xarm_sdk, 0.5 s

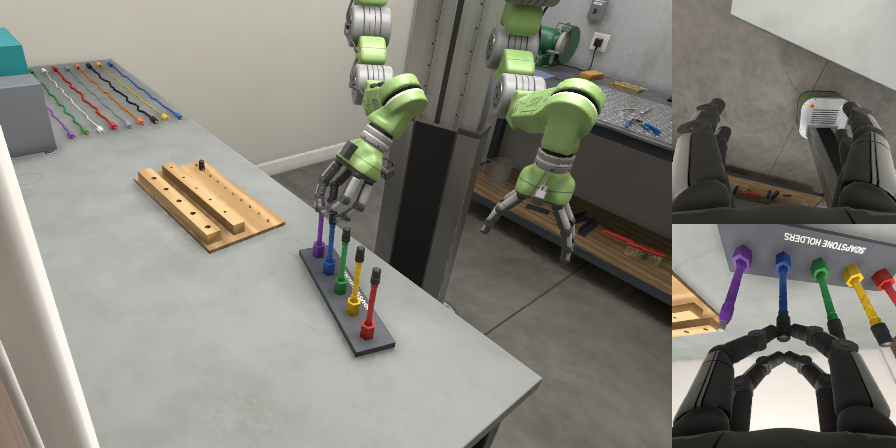R 598 27 175, 51 -26 -82, 46 89 0, 11, tips 18 -13 145, 18 13 145, -18 6 146, -18 -7 146. L 452 377 178, 0 0 -100, 0 -100 0, 126, tips 18 74 147, 18 -74 147, -18 -74 147, -18 74 147. Base. Camera 1311 424 670, -74 -39 -54, -51 86 8
right.set_servo_cartesian([598.0, 27.1, 174.7, 180.0, 34.7, 152.8])
right.set_gripper_position(71)
right.move_thumb(17.8, -13.3, 145.0)
right.move_index(18.4, 13.2, 145.4)
right.move_middle(-18.4, 6.0, 146.3)
right.move_ring(-18.4, -6.9, 146.2)
left.set_servo_cartesian([452.4, 376.8, 178.4, 180.0, 0.2, 0.0])
left.set_gripper_position(850)
left.move_thumb(18.4, 74.0, 146.6)
left.move_index(18.4, -74.1, 146.5)
left.move_middle(-18.4, -74.1, 146.5)
left.move_ring(-18.4, 74.1, 146.5)
base.move(0.0, 0.0, 0.0)

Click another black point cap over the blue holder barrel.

right.set_servo_cartesian([597.5, 26.1, 174.6, 180.1, 35.0, 152.8])
right.set_gripper_position(196)
right.move_thumb(17.8, -23.0, 146.1)
right.move_index(18.4, 22.7, 146.2)
right.move_middle(-18.4, 19.5, 146.3)
right.move_ring(-18.4, -19.8, 146.3)
left.set_servo_cartesian([451.5, 376.7, 179.0, 180.0, 0.1, 0.0])
base.move(-0.1, 0.0, 0.0)
